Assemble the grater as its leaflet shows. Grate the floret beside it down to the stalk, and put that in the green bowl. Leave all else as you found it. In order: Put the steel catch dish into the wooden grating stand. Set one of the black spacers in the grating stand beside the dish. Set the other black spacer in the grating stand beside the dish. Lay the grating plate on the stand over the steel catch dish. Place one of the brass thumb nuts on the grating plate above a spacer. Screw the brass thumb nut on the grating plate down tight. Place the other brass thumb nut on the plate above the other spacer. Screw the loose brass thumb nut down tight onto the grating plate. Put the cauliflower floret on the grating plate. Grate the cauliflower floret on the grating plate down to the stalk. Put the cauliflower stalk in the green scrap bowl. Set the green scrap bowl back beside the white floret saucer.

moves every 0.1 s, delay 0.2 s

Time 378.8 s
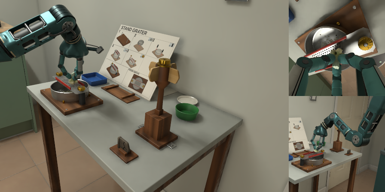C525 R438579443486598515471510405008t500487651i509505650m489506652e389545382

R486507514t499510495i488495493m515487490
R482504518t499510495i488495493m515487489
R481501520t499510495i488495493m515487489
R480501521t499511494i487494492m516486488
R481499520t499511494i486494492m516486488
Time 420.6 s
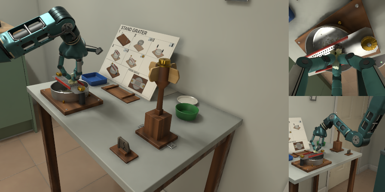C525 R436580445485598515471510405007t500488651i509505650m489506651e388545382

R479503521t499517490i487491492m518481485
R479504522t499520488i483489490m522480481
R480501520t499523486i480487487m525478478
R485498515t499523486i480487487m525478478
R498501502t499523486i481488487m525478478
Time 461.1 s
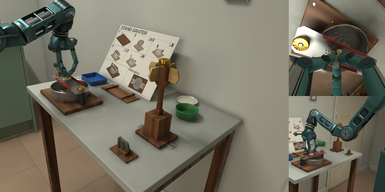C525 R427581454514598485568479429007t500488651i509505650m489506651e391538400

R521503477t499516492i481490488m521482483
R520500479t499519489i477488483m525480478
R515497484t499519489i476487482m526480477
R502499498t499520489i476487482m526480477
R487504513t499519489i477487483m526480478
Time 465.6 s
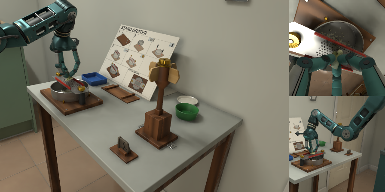C525 R428580453515598485568479429007t500488651i509505649m489506651e392538399

R511508489t499513493i487493492m517484488
R517505481t499513493i487493492m516484488
R520503478t499514493i486493492m517484487
R521504477t499515491i483491489m520482484
R520502478t499517490i480489486m523481481
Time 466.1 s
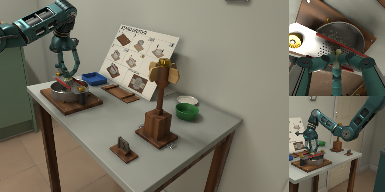C525 R430580451514598486568480429008t500488651i509505650m489507652e392538399

R518497480t499518490i479489485m524480480
R509498489t499519489i477488483m526479478
R495502506t499518490i480489486m523481481
R482506518t499519489i479488485m525480479
R476505524t499521488i478488484m526479478
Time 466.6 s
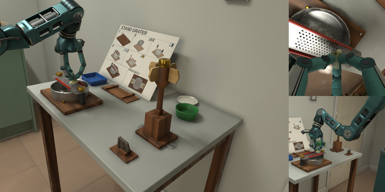C525 R437580445514598485568480429007t500488651i509505650m489506651e395538396

R476499525t499516491i484491489m520482484
R477495525t499515491i484492490m518483486
R485498516t499517490i482491488m520482484
R499504502t499516491i484491490m520482484
R511507488t499513493i486493492m517484487
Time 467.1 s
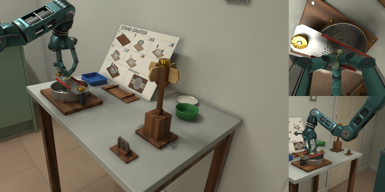C525 R426580456515598485568479430007t500488651i509505650m489506651e391537401

R517505481t499513493i487493492m517484487
R520503478t499514492i485492491m518483486
R521504477t499516491i482490488m521482483
R521502478t499519489i479489485m524480479
R518497480t499520488i477487483m526479477
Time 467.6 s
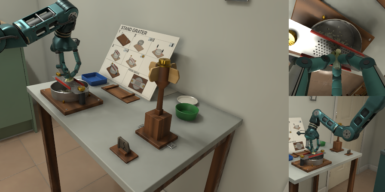C525 R432580449514598486568480429007t500488650i509505650m489506652e393538398

R509497490t499520488m526479477
R494502506t499520488m526479477
R482506518t499518490i480489486m523481481
R476506524t499519489i479488485m523481481
R476500526t499519490i480489487m522481482
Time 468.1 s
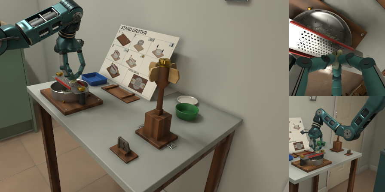C525 R436580445514598485568479429007t500487651i509505649m489506651e395538396

R478494525t499516491i484492490m518483486
R485497516t499518490i482490488m520482484
R499504501t499516491i483491489m519483485
R511508488t499513493i487493492m516484488
R517505481t499513493i487493492m516484488
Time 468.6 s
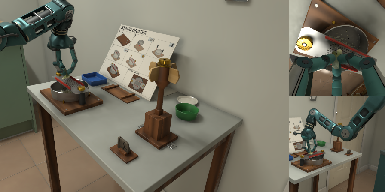C525 R426580456515598485568479430007t500488651i509505650m489506651e391537401

R520503478t499514493i486493492m517484487
R521504477t499515491i484491489m520482484
R520502478t499517490i481490487m522481482
R518497480t499518490i480489486m523481481
R509498490t499519490i478488484m525480478
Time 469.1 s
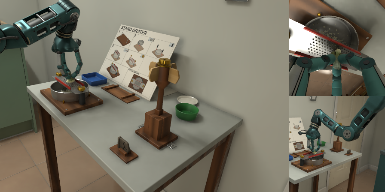C525 R435580446514598486568480429007t500488650i509505650m489506652e395538397

R495502506t499518490i480489486m523481481
R482506518t499519489i479488485m524480479
R476505524t499520488i478488485m523481481
R477499526t499515492i484492490m517484487
R477495525t499516491m517483487
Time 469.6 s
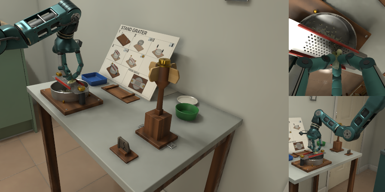C525 R432581449514598485568479429007t500488651i509505650m489506651e393538398

R482495519t499518490i482490488m520482485
R491496510t499516491i483491489m520482484
Rt499513493i488494493m516484488
Rt499512493i488494493m516484488
Rt499512493i488494493m515485488
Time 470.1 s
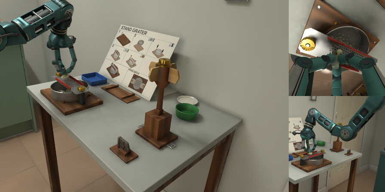C525 R425579457514598485568479429007t500488651i509505650m489506651e391537402

Rt499512493i488494493m515485488
R501501499t499512493i488494493m515485488
R505505495t499513494i488494493m516484488
R511509489t499513493i487493492m516484487
R516508483t499513493i487493492m516484487
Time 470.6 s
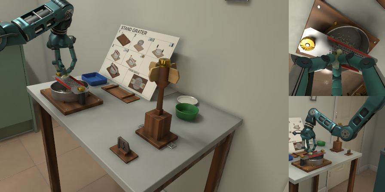C525 R425579456514598485568479429008t500487651i509505650m489506651e391537402

R518503480t499513493i487493492m516484488
R520504477t499515492i485492490m518483486
R521503477t499517491i481490487m522481482
R519500479t499519489i478488484m525480479
R514496485t499520489i478488484m525480479
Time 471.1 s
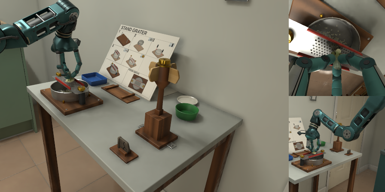C525 R433580448514598486568480429008t500488651i509505650m489506652e393538398

R501499499t499520488i478488484m525480479
R487504513t499518490i481489487m522481482
R478506522t499519488i479488484m523481481
R475503526t499520488i479489486m522481482
R477496525t499514492i485492491m516484488
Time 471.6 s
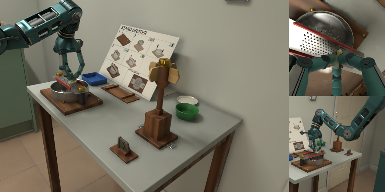C525 R433581448514598485568479429007t500488651i509505650m489506651e394538397

R479495522t499515491i485492491m517484487
R492501509t499517490i482490488m521481483
R506507495t499513493i487493492m516484487
R515507483t499513493m516484487
R518503479t499513493i487493493m516484488
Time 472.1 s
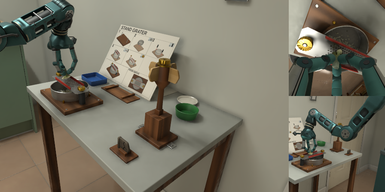C525 R426580455515598485568479430007t500488651i509505650m489506651e391537401

R520504477t499515491i484492490m518483485
R521504477t499516491i481489487m522481482
R520500479t499518490i478488484m525480479
R515496484t499519490i477487483m526479478
R502499499t499520488i477487483m526479478
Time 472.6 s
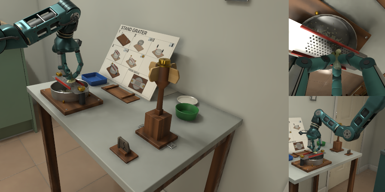C525 R436580445514598486568480429007t500488650i509505650m489506651e395538396

R487504513t499520488m526479478
R477506522t499520488i478488483m523481480
R475504526t499520488i478488485m523481481
R478496525t499515492i485492490m517484487
R480495521t499516491i484491490m518483486
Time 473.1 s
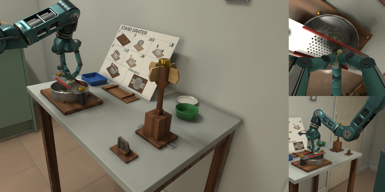C525 R431581450515598485568479429007t500488651i509505649m489506651e393538399

R492501508t499518489i481490487m522481482
R506507495t499517491i483491489m520482484
R515507484t499513493i486493492m516484487
R518503480t499513493m516484487
R520504477t499515492i484491490m519483485
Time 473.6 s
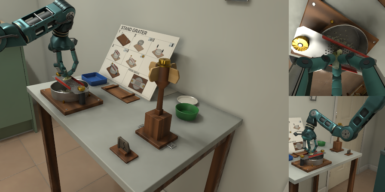C525 R428581454514598485568479429007t500488651i509505650m489506651e391538401

R521504477t499516491i481490487m522481482
R520500478t499519490i478488484m525480479
R515496483t499519489i477488483m525480478
R502499497t499520488m525480478
R487504513t499519489i478488484m523481481
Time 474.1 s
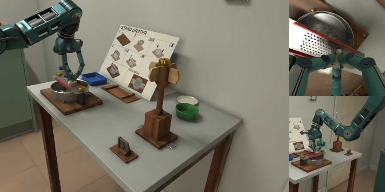C525 R437580444514598486568480429007t500488651i509505650m489506651e396538396

R478506522t499519489i479488485m522481482
R475504527t499520488m523481482
R477496526t499515492i485492491m516484488
R479495522t499514492i486492492m516484489
R492501508t499516490i483491489m520482484
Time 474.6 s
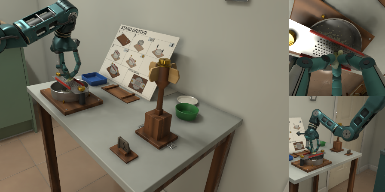C525 R430580452515598484567479429007t500488651i509505649m489506651e393538399

R506507494t499513493i487493493m516484488
R515507484t499512493i488494493m515485488
R518505479t499513493i486493492m516484487
R521506477t499515492i484491490m519483485
R521505477t499518490i480489486m523481481
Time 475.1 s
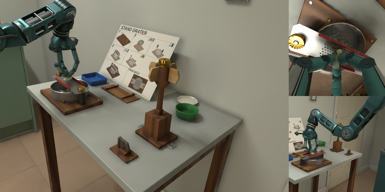C525 R429580452515598486568480429007t500488651i509505650m489506651e392538400

R519501479t499520488i478488484m525480479
R514497484t499520488i478488484m525480479
R501497500t499518490i481489487m521482483
R487504513t499520489i479488485m523481481
R478506522t499519489m522481482
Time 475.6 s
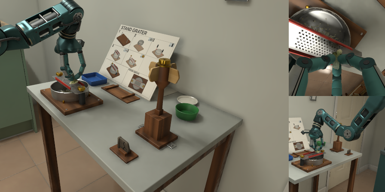C525 R437579444514598485568480429007t500488651i509505650m489506651e395538396

R477503526t499517490i482490488m520482484
R477496526t499514492i486492491m515484488
R479494523t499516490i484491490m517483486
R486496514t499518490i482490488m521482483
R495497506t499513493i488494493m515485488
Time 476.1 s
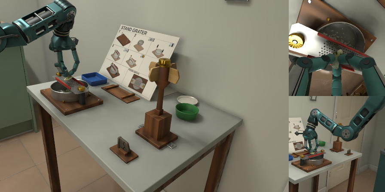C525 R427580454515598484568479429007t500488651i509505650m489506651e392538400

Rt499513493m515485488
Rt499513493m515485488
Rt499513493m515485488
Rt499513493m515485489
R500498500t499513493m515485489
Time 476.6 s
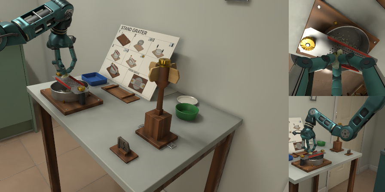C525 R425579456514598485568479429008t500488651i509505650m489506651e391537402

R500495500t499513493m515485489
R503491501501497498500t499513493m515485488
R507487502502494496500t499513493m515485488
R512485504502489492500t499513493m515485488
R518484505502484487500t499513493m515485488
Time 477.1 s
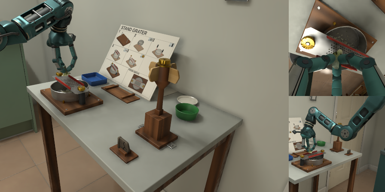C525 R426576457516598486569479431008t500488651i509505650m489506652e391537402

R522485507502478483500t499513493m515485488
R524487509502475481500t499513493m515485489
R525488511501472479500t499513493m515485489
R523488511500471479500t499513493m515485489
R520487513498470479500t499513493m515485488
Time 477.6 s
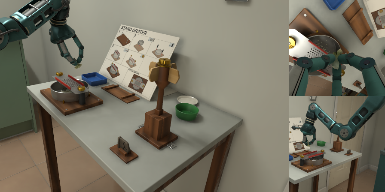C525 R437569461543590501581461456008t500488651i509505650m489506652e391536403

R516487514497470480500t499513493m515485488
R512487514496471482500t499513493m515485488
R509487514495471483500t499513493m515485489
R506488514494471483500t499513493m515485489
R502489514493471484500t499513493m515485489
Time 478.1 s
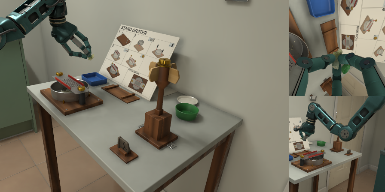C525 R446562468565572527574433500008t500488651i509505650m489506651e389537403

R499491513492472485500t499513493m515485489
R497492512491472485500t499513493m515485489
R495495511490472486500t499513493m515485489
R493496510489472487500t499513493i488494493m515485488
R491497509489473488500t499513493m515485488
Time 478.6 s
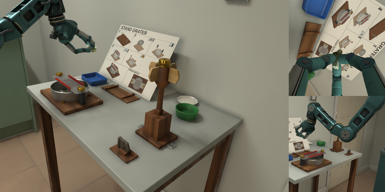C525 R446556476563559551543419541008t500488651i509505650m489506652e387538403

R490499508488473488500t499513493m515485489
R488501506487473489500t499513493m515485489
R487503505485473489500t499513493m515485489
R486505503485472489500t499515492i486492491m517484487
R486507501484472490500t499516490i483491489m519482484
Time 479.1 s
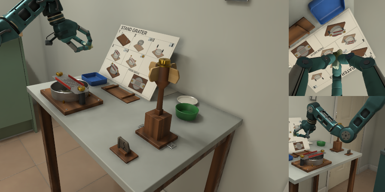C525 R440556480545561566494429570008t500488651i509505650m489506652e385538403

R485508498483472490500t499515491i485492491m518483486
R485509496482472490500t499516491i484491490m519483485
R485510493481471491500t499519489i481489487m522481482
R486511491480471492500t499519488i480489486m523481481
R486512489479470492500t499519488m523481481
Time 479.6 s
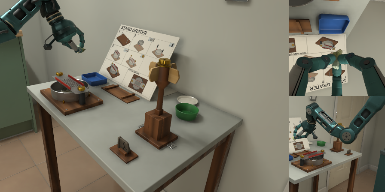C525 R433560479526573564452453574007t500488651i509505650m489506651e383539403

R487513487478470492500t499519489m522481482
R489512485477470492500t499519489m523481481
R491512483476471492500t499519489i480489486m523481481
R493511481476470493500t499519489m523481481
R495510480475470493500t499519488m523481481
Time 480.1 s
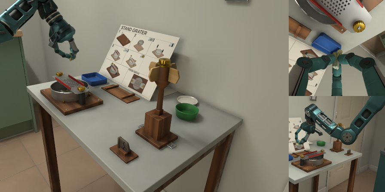C525 R426567472509591541414487549007t500488651i509505650m489506651e381540403

R497508480475471493500t499519488m523481481
R498507481475471494500t499519488m523481481
R499506483477474495500t499519489m523481481
R501504485480478496500t499519489i480489486m523481481
R501503489485483498500t499517490i482490488m521482483
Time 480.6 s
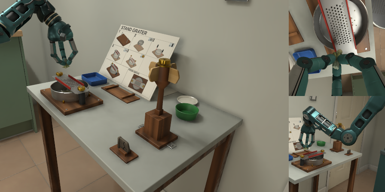C525 R424571461509600503400509499007t500488651i509505650m489506651e379540403

R501502493490489499500t499513493i487493492m516484488
R501502496495494500500t499513493m516484488
R500501498498498500500t499513493m516484488
R500500499t499513493m516484488
Rt499513493i487493493m516485488
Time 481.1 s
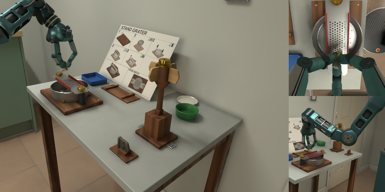C525 R425573457514598485404510475007t500488651i509505650m489506652e378540403

R500499500500500500500t499513493m516485488
Rt499513493i488493493m515485488
R500501500t499513493m515485489
R500503500t499513493m515485489
R500506500t499513493i488494493m515485489
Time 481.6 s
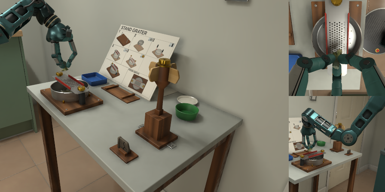C525 R425573457514598485404510475008t500488651i509505650m489506652e378540403

R500508500t499512493m515485489
R500510500t499512493m514485489
R500511500t499512493m514485489
R500509499t499512493m514485489
R500507499t499513493m515485489
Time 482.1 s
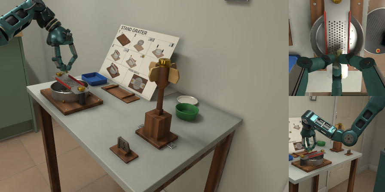C525 R425576457514598485404510475008t500487651i509505650m489506652e378541402

R500504500t499513493i488493492m515485488
Rt499513493i487493492m515485488
Rt499513493m515485488
Rt499513493m515485488
Rt499513493m515485488
R503502497t499513493m515485488
R508507492t499513493m515485488
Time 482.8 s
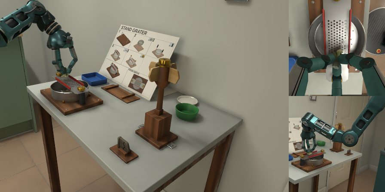C525 R425579456514598485404510475008t500487651i509505650m489506651e377541401

R513508486500499499500t499513493m515485488
R517504481t499513493m515485488
R519502478t499515492i485492491m516484488
R521503477t499518490i482490488m520482486
R521501478t499521487i479488484m522481484
